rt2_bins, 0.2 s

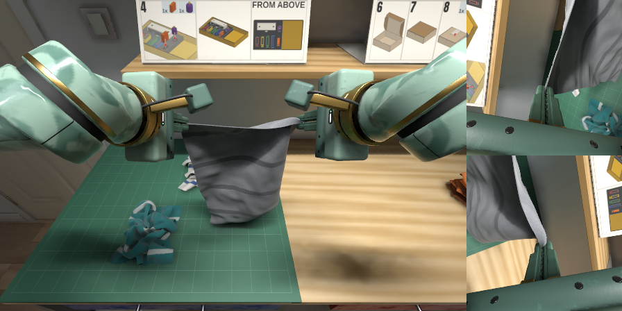R 458 -129 1166, 78 17 -60, 60 0 80, 3. L 458 97 1162, 78 -17 -60, -61 1 -79, 2. Base. Head 0 43. Camera 154 0 1366, 73 0 -68, 0 -100 0

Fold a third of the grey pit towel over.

0 130 128 132 129 125 128 248 129 128 133 127 125 129 248 128 128 128 128 128
